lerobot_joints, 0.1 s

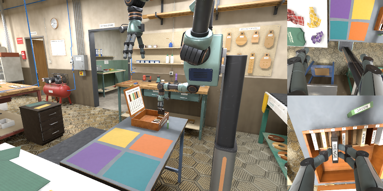R joints 10 31 76 31 -88 -96, 462 -457 941, 1 0 -100, 3 100 0, 10, tips 0 -14 145, 12 14 146, -12 13 147. L joints 19 145 127 -33 78 -70, 314 326 1462, 0 0 -100, 0 -100 0, 126, tips 0 75 145, 12 -74 147, -12 -74 147. Torso joints 928. Base. Camera -45 986 1458, 42 -87 -24, -90 -44 0
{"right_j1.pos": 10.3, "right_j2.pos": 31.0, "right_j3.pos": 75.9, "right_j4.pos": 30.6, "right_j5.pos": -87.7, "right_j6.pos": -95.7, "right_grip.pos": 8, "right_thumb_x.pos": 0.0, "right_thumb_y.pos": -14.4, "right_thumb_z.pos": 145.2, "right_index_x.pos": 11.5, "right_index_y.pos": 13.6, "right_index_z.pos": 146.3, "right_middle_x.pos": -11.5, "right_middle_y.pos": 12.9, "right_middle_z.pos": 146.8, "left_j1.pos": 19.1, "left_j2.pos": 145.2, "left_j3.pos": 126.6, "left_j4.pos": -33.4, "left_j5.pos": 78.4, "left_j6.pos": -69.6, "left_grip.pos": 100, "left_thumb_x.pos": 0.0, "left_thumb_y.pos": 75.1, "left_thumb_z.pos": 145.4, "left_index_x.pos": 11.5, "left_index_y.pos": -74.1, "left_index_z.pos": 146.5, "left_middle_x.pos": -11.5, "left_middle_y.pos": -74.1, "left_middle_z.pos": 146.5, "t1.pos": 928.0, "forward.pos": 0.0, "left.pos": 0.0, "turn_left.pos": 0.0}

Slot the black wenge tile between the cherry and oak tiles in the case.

{"right_j1.pos": 10.5, "right_j2.pos": 30.3, "right_j3.pos": 72.8, "right_j4.pos": 29.7, "right_j5.pos": -84.8, "right_j6.pos": -97.6, "right_grip.pos": 0, "right_thumb_x.pos": 0.0, "right_thumb_y.pos": 2.1, "right_thumb_z.pos": 137.9, "right_index_x.pos": 11.5, "right_index_y.pos": 1.9, "right_index_z.pos": 141.7, "right_middle_x.pos": -11.5, "right_middle_y.pos": -0.9, "right_middle_z.pos": 141.1, "left_j1.pos": 19.1, "left_j2.pos": 145.1, "left_j3.pos": 126.6, "left_j4.pos": -33.5, "left_j5.pos": 78.5, "left_j6.pos": -69.6, "left_grip.pos": 100, "left_thumb_x.pos": 0.0, "left_thumb_y.pos": 75.2, "left_thumb_z.pos": 145.4, "left_index_x.pos": 11.5, "left_index_y.pos": -74.1, "left_index_z.pos": 146.5, "left_middle_x.pos": -11.5, "left_middle_y.pos": -74.1, "left_middle_z.pos": 146.5, "t1.pos": 928.0, "forward.pos": -0.1, "left.pos": 0.0, "turn_left.pos": 0.0}
